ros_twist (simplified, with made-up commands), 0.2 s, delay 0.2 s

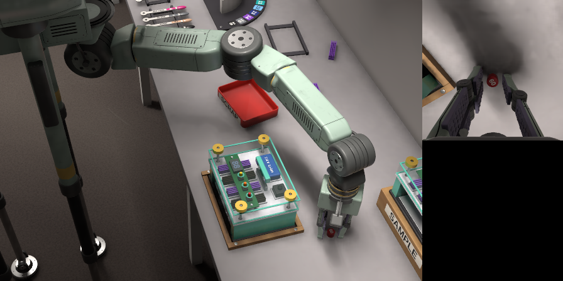R 648 -512 21, 0 0 -100, 84 -54 0, 30. Base. Camera 164 -1179 1135, 20 65 -73, 96 -29 0

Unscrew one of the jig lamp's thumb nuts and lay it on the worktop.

twist: {linear: {x: -0.015, y: 0.016, z: 0.210}, angular: {x: 0.00, y: 0.00, z: -0.71}}
gripper: {position: 0.034}
cmd_vel: {linear: {x: 0.000, y: 0.000}, angular: {z: 0.00}}
